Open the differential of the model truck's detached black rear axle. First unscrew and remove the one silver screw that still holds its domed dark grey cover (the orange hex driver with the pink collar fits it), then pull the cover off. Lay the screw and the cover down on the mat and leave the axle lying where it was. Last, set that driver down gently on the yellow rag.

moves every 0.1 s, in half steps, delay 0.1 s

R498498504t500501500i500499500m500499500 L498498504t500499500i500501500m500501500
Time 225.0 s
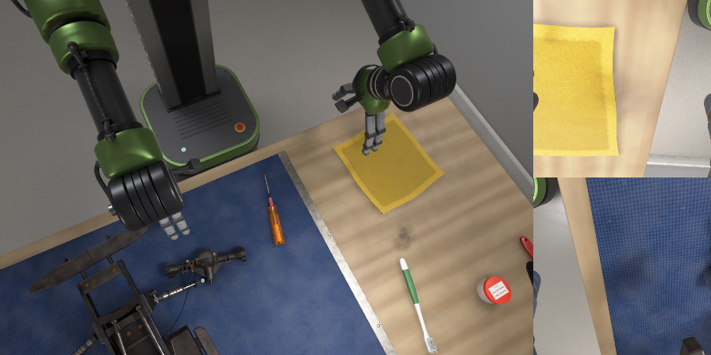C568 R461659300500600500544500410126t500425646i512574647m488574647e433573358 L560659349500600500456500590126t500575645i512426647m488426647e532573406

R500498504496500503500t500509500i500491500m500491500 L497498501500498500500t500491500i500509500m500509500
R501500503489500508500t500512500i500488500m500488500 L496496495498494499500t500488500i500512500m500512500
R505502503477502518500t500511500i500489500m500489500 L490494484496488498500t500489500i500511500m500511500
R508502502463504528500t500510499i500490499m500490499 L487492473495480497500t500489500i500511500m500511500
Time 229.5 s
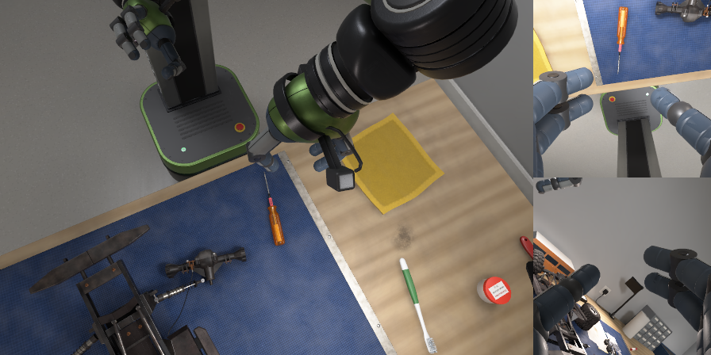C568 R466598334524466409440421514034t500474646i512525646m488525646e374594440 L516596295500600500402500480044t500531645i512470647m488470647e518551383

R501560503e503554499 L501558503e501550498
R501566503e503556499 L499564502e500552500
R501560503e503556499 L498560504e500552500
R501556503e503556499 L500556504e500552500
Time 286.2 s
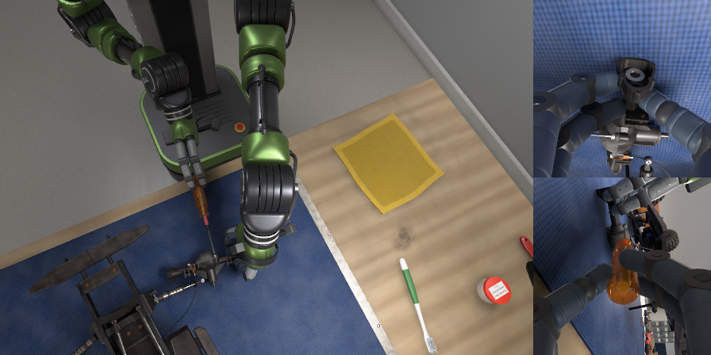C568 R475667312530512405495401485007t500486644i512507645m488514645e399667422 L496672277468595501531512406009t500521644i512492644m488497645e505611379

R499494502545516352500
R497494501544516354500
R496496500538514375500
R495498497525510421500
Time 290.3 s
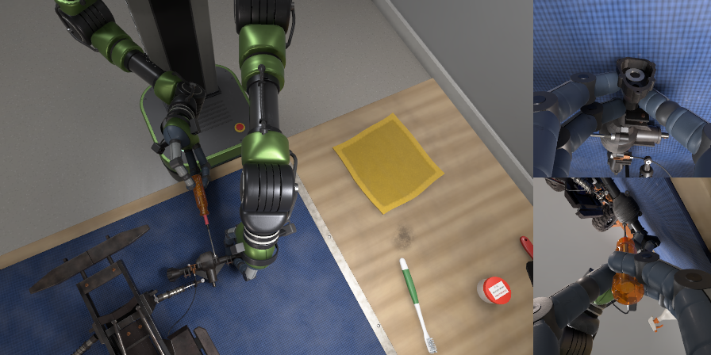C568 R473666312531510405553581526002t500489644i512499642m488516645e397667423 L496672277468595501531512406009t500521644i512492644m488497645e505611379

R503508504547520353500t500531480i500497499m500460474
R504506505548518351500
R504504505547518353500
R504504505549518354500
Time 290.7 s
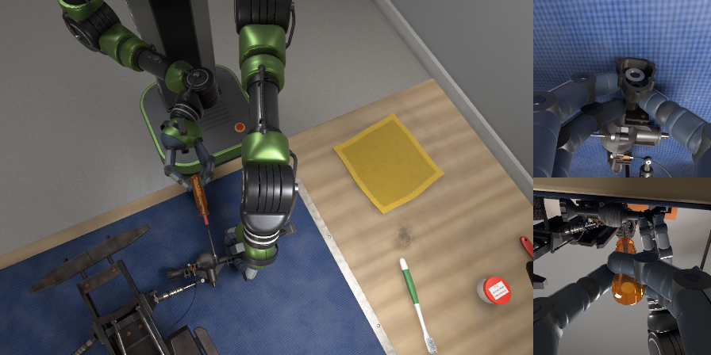C568 R473667312530510405595506531001t500489644i512498642m488516645e401667419 L496672277468595501531512406009t500521644i512492644m488497645e505611379

R504502505549518354500
R506500505548518351500i500499500m500460473
R507498504548516351500
R507498504548516351500
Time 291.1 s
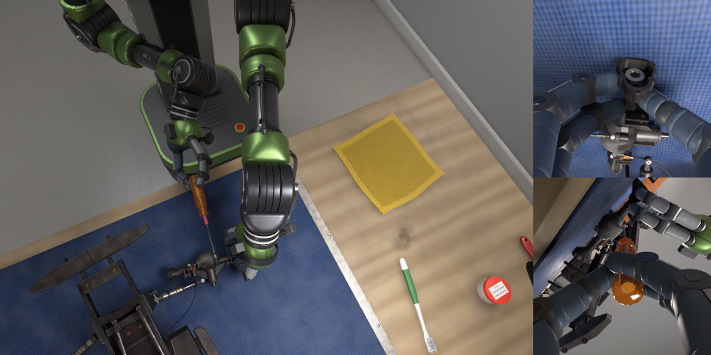C568 R474667312529511405567426512001t500489644i512498642m488516645e402667418 L496672277468595501531512406009t500521644i512492644m488497645e505611379

R504496505548516351500
R504494505548516351500
R503494504548516351500
R503494504546516350500
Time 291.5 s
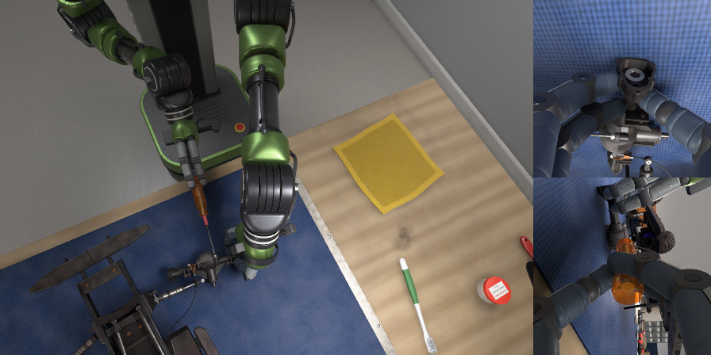C568 R474667312529511405489402485001t500489644i512498642m488516645e399667422 L496672277468595501531512406009t500521644i512492644m488497645e505611379

R503492504546516350500i500500501
R501492503545516352500
R499494502541514364500
R496494500537514377500
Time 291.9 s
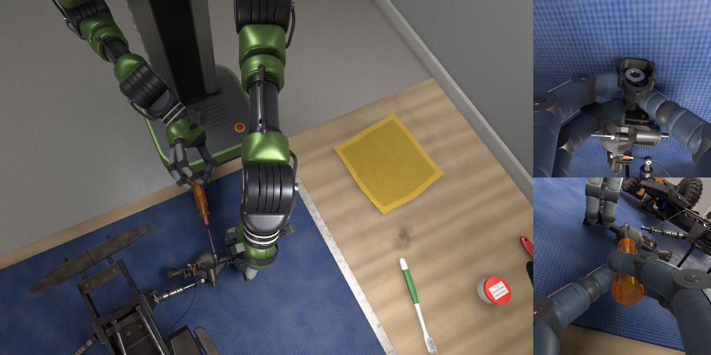C568 R475666312530512405425441469001t500489644i512498642m488516645e395666428 L496672277468595501531512406009t500521644i512492644m488497645e505611379

R496496500530512394500
R495498497522508428500
R497498496509504469500
R503498499492496523500t500529482i500503502m500461474
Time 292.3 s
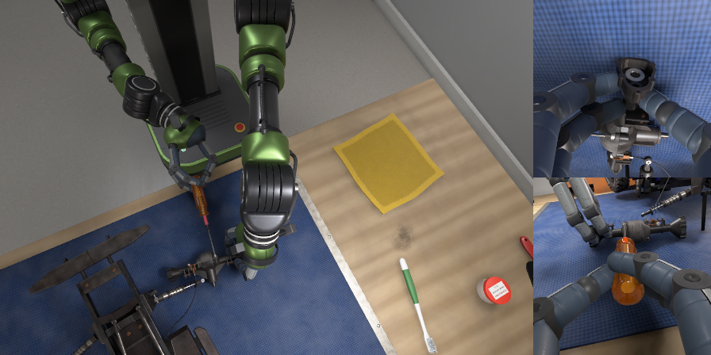C568 R474666312530512405405505470001t500489644i512498643m488516645e394666432 L496672277468595501531512406009t500521644i512492644m488497645e505611379

R506498501478490563500t500524486i500508504m500465478
R506500501468488596500t500526484i500506503m500463476 Lt500465481
R504504502462486620500t500530481i500502502m500461474
R500504500458484638500t500531480i500500501m500460473
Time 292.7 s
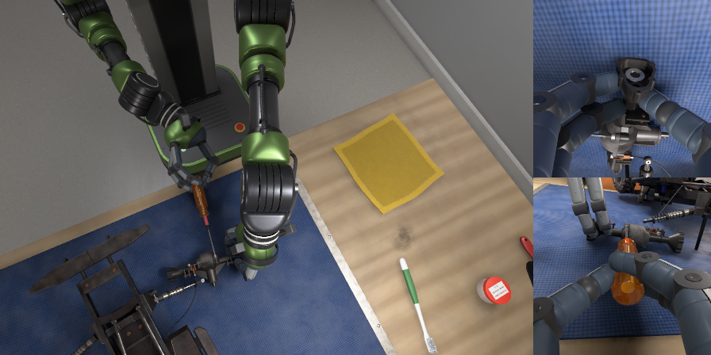C568 R475666312531511405411469467002t500489643i512499643m488516645e395666431 L496672277468595501531512406009t500521644i512492644m488497645e505611379

R496504498455484648500
R494502499455484652500m500461474
R494500499455484652500
R494500499455486652500
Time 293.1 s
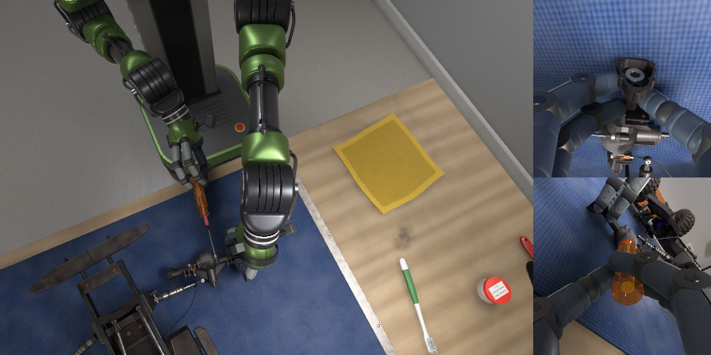C568 R475667312531511406466409478001t500489643i512499643m488516645e397667425 L496672277468595501531512406009t500521644i512492644m488497645e505611379

R495500497453486651500
R496498498453484651500
R496498500455484652500
R496496500455484652500
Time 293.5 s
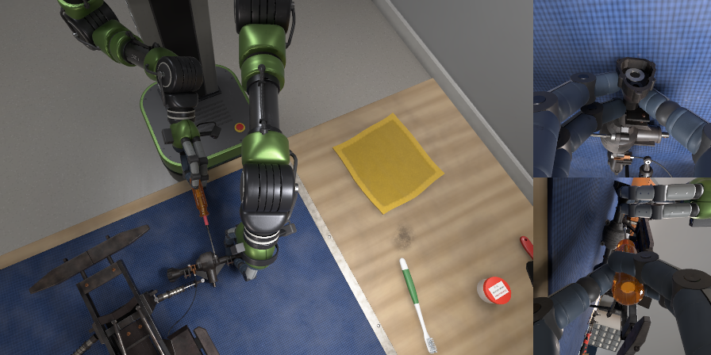C568 R474668312531511405538408502001t500489643i512499643m488516645e401667420 L496672277468595501531512406009t500521644i512492644m488497645e505611379

R496496500452486653500
R496496500452484653500
R496494498452484653500
R498494499452484653500
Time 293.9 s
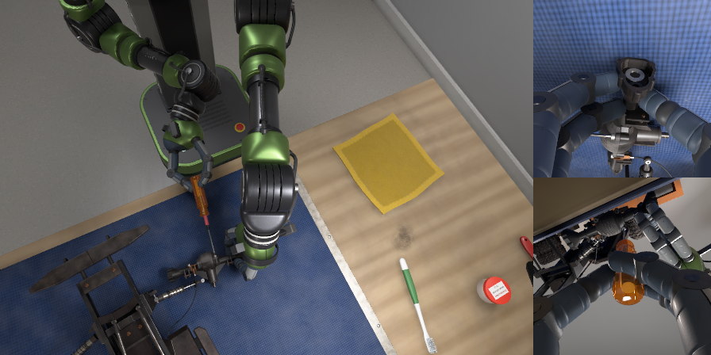C568 R473667312530512405594481528001t500489643i512499643m488516645e402667418 L496672277468595501531512406009t500521644i512492644m488497645e505611379

R498492499452484653500
R499494502450484652500
R500492500450484652500
R502494501450482652500
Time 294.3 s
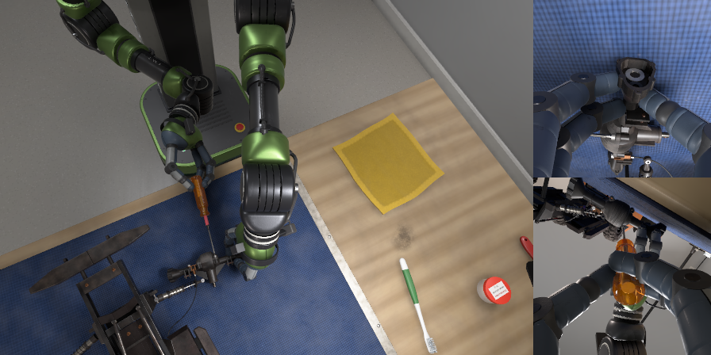C568 R473666311530511405571564530001t500489643i512499643m488516645e400667420 L496672277468595501531512406009t500521644i512492644m488497645e505611379

R504494502453482651500
R503498504459484634500
R500500504471490591500
R497500505484496548500
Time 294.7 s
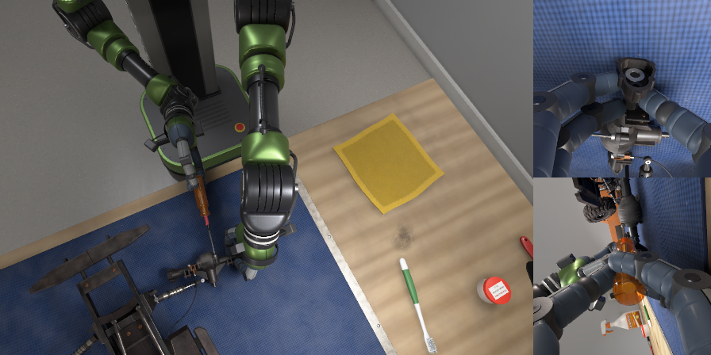C568 R473666311530512405499599512001t500489643i512499643m488516645e395666425 L496672277468595501531512406009t500521644i512492644m488497645e505611379

hold
hold
Rt500527484i500503502m500461475
Rt500522488i500508504m500465479
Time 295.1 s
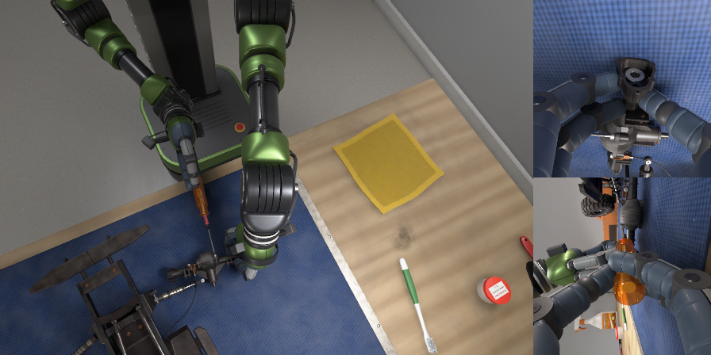C568 R473666312530511405486599508001t500489643i512499643m488517645e394666427 L496672277468595501531512406009t500520644i512492644m488497645e505611379

Rt500520489m500466480
R501498503499500497500
R501496503510504463500
R499496502525510416500
R497498501539514378500
R497504501545516361500t500522488i500506502m500465479
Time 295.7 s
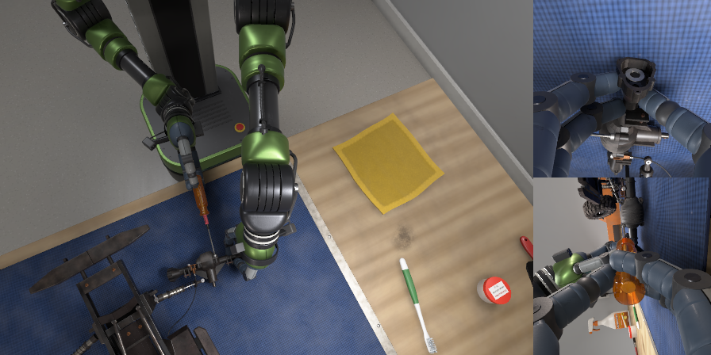C568 R473665312530511405504599513002t500489643i512500644m488517645e394666426 L496672277468595501531512406009t500520644i512492644m488497645e505611379

R496508503546518355500t500526485i500502501m500463477
R498508504547520353500t500529482i500499499m500460474
R501508503547520353500t500530481i500498500m500459473
R503508504549518354500
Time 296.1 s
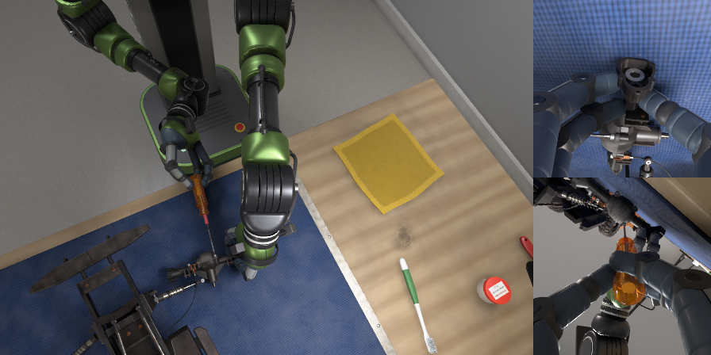C568 R472666312531511406567568530002t500489643i512499644m488517645e398667421 L496672277468595501531512406009t500520644i512492644m488497645e505611379

R504508505549518354500
R504506505548518351500
R506504505548518351500
R506502505548518351500
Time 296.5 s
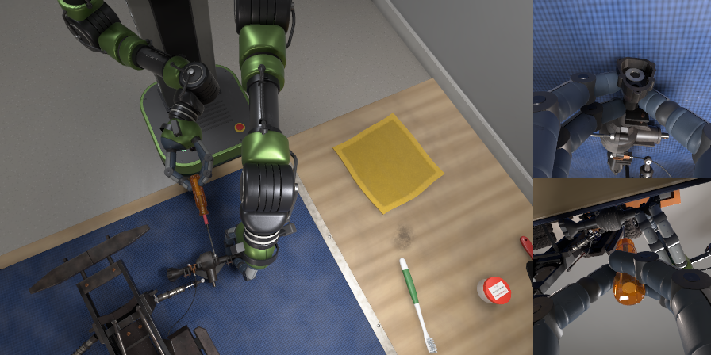C568 R473667312531510405593475528001t500489643i512499644m488517645e402667419 L496672277468595501531512406009t500520644i512492644m488497645e505611379

R506500505547518353500
R507498504547516353500
R507496504548516351500
R507494504548516351500
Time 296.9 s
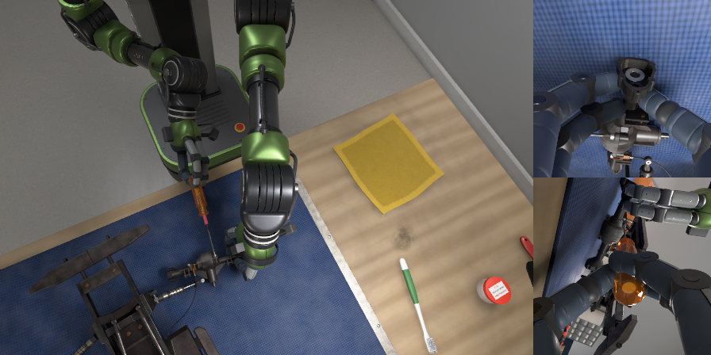C568 R474668312529510405542409504001t500489643i512499644m488517645e400667420 L496672277468595501531512406009t500520644i512492644m488496645e505611379

R506494505548516351500
R504494505546516350500
R503492504546516350500
R501490503545516352500
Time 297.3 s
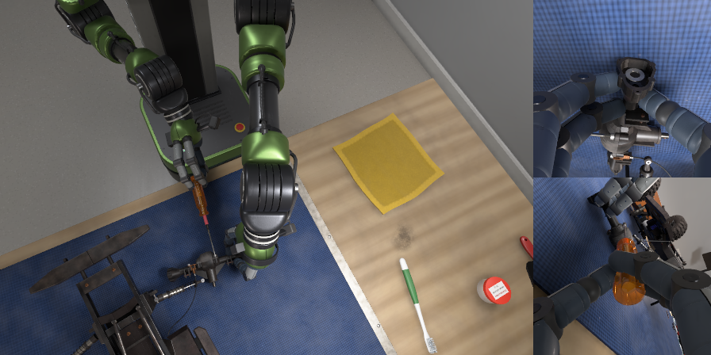C568 R475667312529511405460411478001t500489643i512499644m488517645e397667425 L496672277468595501531512406009t500520644i512492644m488496645e505611379

R499490502542514362500 Li500532478m500520489
R497492501538512375500
R496494500532512390500
R496496498522510423500
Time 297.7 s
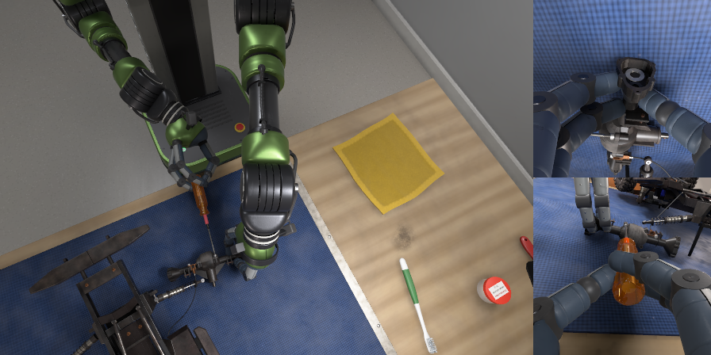C568 R475666313529512405409474469001t500489643i512499644m488517645e394666431 L496672277468595501531512406009t500520644i512492644m488496645e505611379

R497498496510504464500
R503500499493496517500t500528483i500502501m500461475
R506500501479490561500t500523488i500506503m500464478
R504502502472488593500
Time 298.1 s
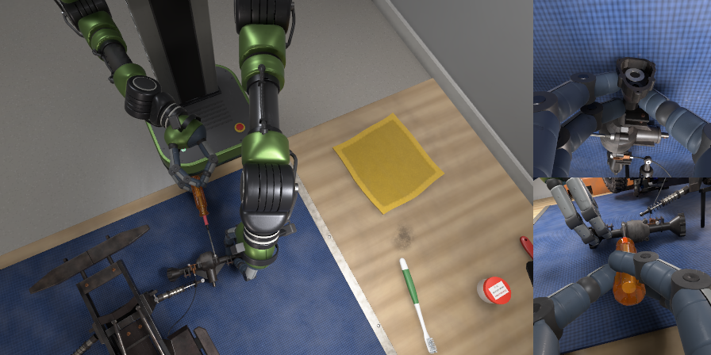C568 R475666312529512405404503471001t500489643i512499644m488517645e394666432 L496672277468595501531512406009t500520644i512492644m488496645e505611379

R502504501463486618500t500526485i500502501m500462476
R498506499459486636500t500530481i500498499m500460473
R496506498456484646500
R494504499454484650500
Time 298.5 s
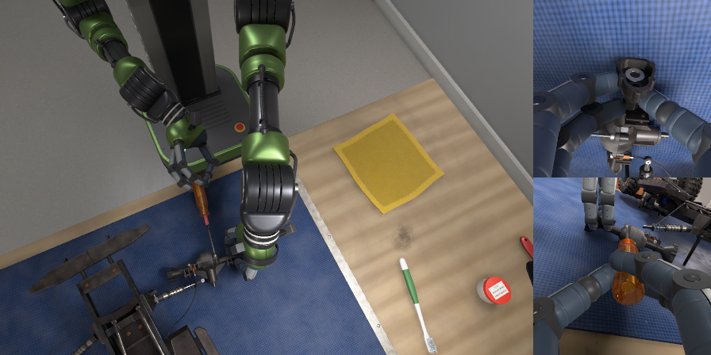C568 R475666312530511405423444469002t500489643i512499644m488516645e395666429 L496672277468595501531512406009t500520644i512492644m488496645e505611379

R494502499454484650500i500499500m500460474
R494502499453484651500
R495500497455484652500
R494500499455484652500
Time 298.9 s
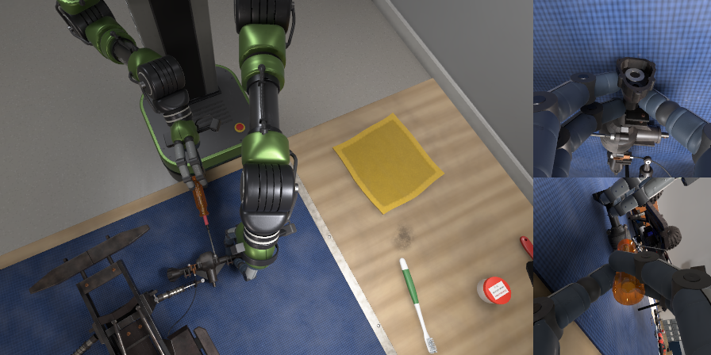C568 R475667312531510405484402484002t500489643i512499644m488516645e398667423 L496672277468595501531512406009t500520644i512492644m488496645e505611379

R494498499455484652500
R496498500453484651500
R496496498453484651500
R496496498453484651500
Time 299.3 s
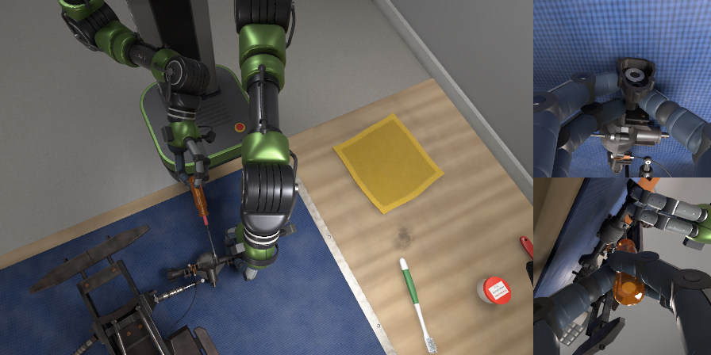C568 R473668312531511406571431515002t500489643i512499644m488516645e402667419 L496672277468595501531512406009t500520644i512492644m488497645e505611379

R498494499453484651500
R500494500453484651500
R500494500453484651500
R502494501453484651500
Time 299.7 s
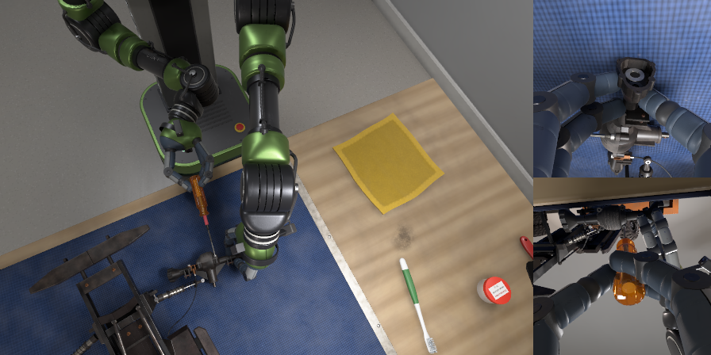C568 R473667311531511406594512532001t500490643i512499644m488516645e401667419 L496672277468595501531512406009t500520644i512492644m488497645e505611379

R502494501452482653500
R504496502452482653500
R504498502452482653500
R504500505458484638500
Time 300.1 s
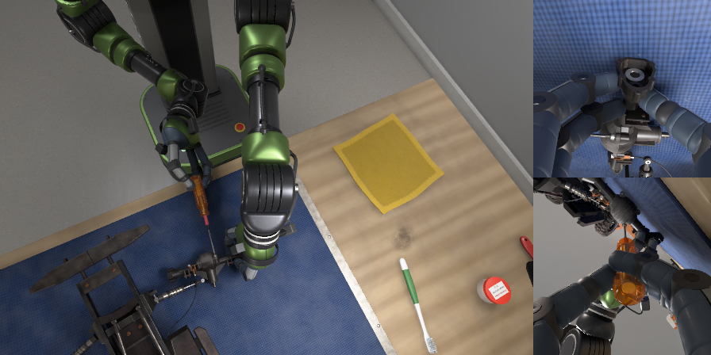C568 R473665311530512405547584526001t500490643i512499644m488517645e397667422 L496672277468595501531512406009t500521644i512492644m488497645e505611379

R502502505471490595500
R499502506484496553500
R500500504493498521500
Rt500529482
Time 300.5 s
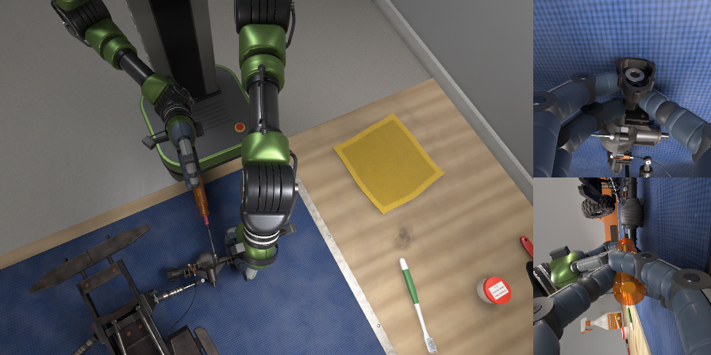C568 R473665312530512405489599509001t500489643i512499644m488517645e394666427 L496672277468595501531512406009t500520644i512491644m488496645e505611379

Rt500524486i500504502m500463477
Rt500520490i500508503m500466481
hold
R499498502501500498500i500506503
R499498502509504466500
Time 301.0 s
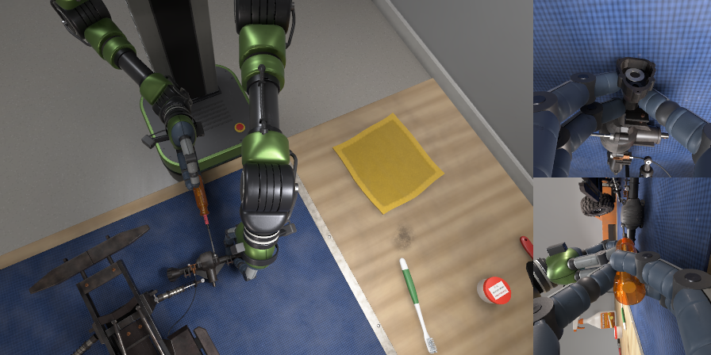C568 R473665312530512405485599508002t500489643i512500644m488517645e394666427 L496672277468595501531512406009t500520644i512491644m488496645e505611379

R497500501524510420500
R497502501537514382500
R497506501543518360500t500521489i500505501m500465479
R496508503546520355500t500524486i500502500m500463477
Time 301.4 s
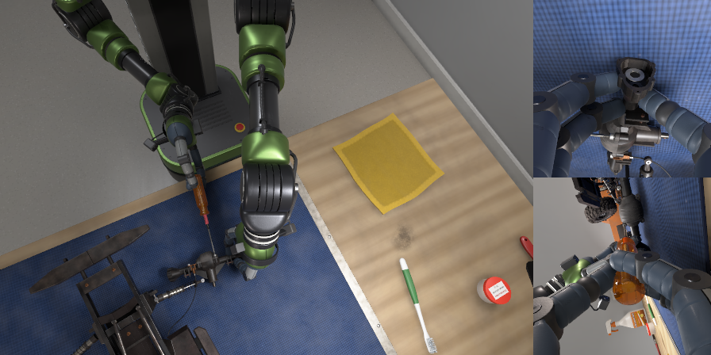C568 R473665312531511406520596518002t500489644i512500644m488517645e395667425 L496672277468595501531512406009t500520644i512491644m488496645e505611379

R498510504547520353500t500528483i500499499m500461474
R500510504547518353500t500530481i500497499m500459473
R503508504547518353500
R504506505547518353500i500498500
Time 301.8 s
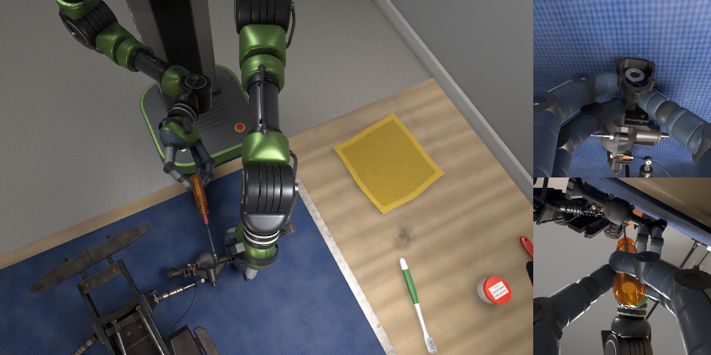C568 R472666312531510406585542532002t500490643i512499643m488517645e399667420 L496672277468595501531512406009t500520644i512491644m488496645e505611379

R504506505549518354500
R506504505550518352500
R506502505550518352500
R507500504548518351500
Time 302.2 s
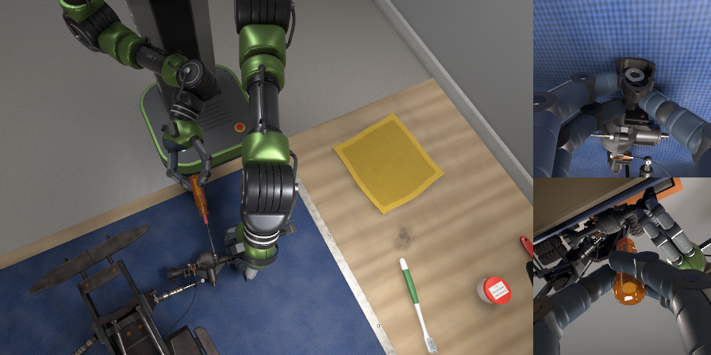C568 R473667312530510405587456523001t500490643i512499644m488517645e402667419 L496672277468595501531512406009t500520644i512491644m488496645e505611379

R507500504547516353500
R507498504547516353500
R506496505548516351500
R506494505548516351500
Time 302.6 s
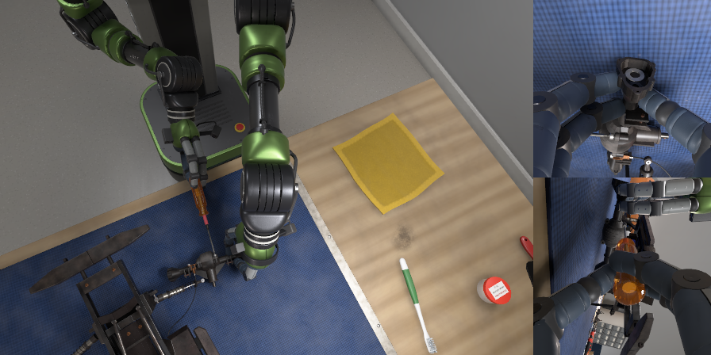C568 R474668312529510405525403497001t500490643i512499644m488517645e400667421 L496672277468595501531512406009t500520644i512491644m488496645e505611379

R504492505546516350500
R503490504546516350500
R501490503546516350500
R499492502543514360500
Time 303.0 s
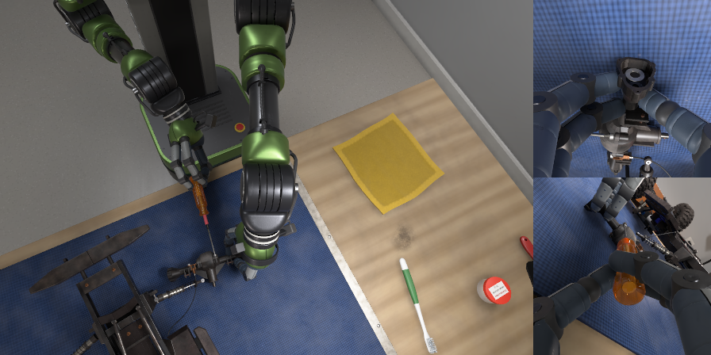C568 R475667313529511405453415476001t500490643i512499644m488517645e396666427 L496672277468595501531512406009t500520644i512491644m488496645e505611379

R497492501537514373500
R496494500533514389500
R496496498523510422500
R497498496512504459500
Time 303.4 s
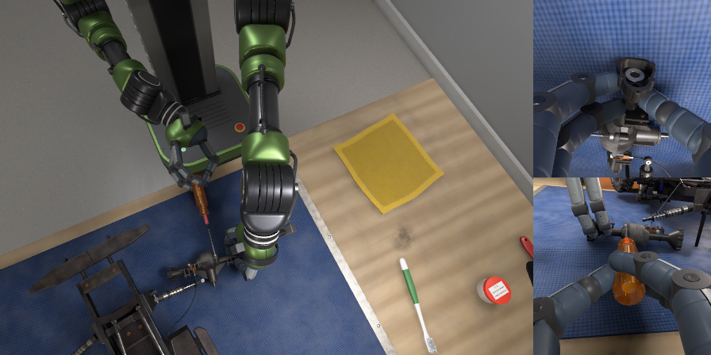C568 R475666313529512405406488469001t500490643i512499644m488517645e394666432 L496672277468595501531512406009t500520644i512491644m488496645e505611379

R504498497495498513500t500528483i500500499m500460474
R504500500481492558500t500523488i500505502m500463478
R504500502471488591500t500521489i500506503m500465479
R502504501464486617500t500524487i500503502m500462477
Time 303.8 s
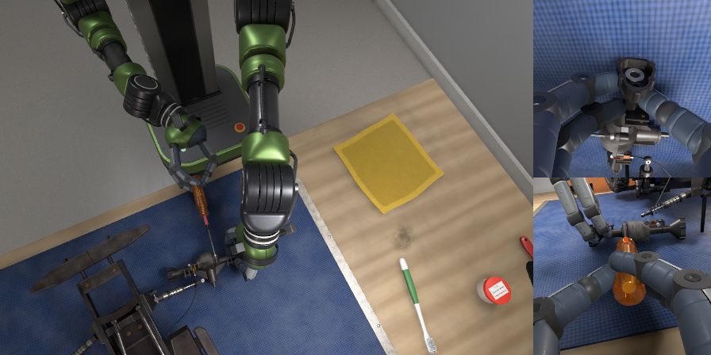C568 R475666312529512405405494470002t500490643i512499643m488517645e394666432 L496672277468595501531512406009t500520644i512492644m488496645e505611379

R500506500459484634500t500528483i500499499m500460474
R498506499456484646500t500529481i500497498m500459473
R494504499454484650500t500529482
R492502498453484651500i500498500m500460474
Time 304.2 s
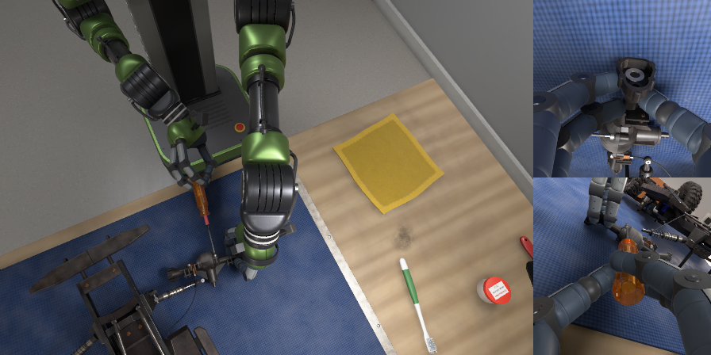C568 R475667312530511405435429471002t500489643i512499643m488517645e396666427 L496672277468595501531512406009t500520644i512492644m488496645e505611379

R492500498453484651500m500461475
R492500498455484652500
R494500499455484652500i500498499m500460474
R493498496454484654500
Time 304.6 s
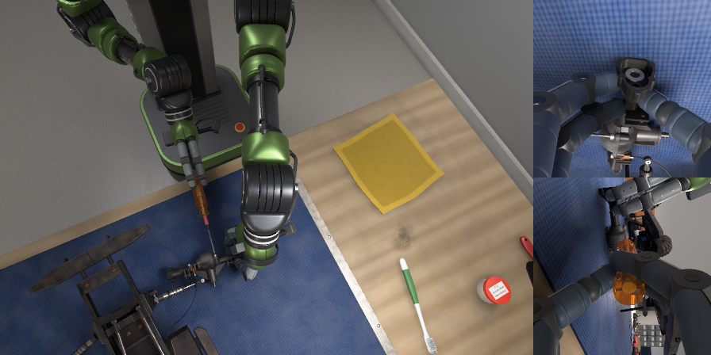C568 R475667312531510405503401490002t500490643i512499644m488517645e399667421 L496672277468595501531512406009t500520644i512491644m488497645e505611379

R495496497452484653500
R495494497452484653500
R496494500453484651500
R496492500453484651500
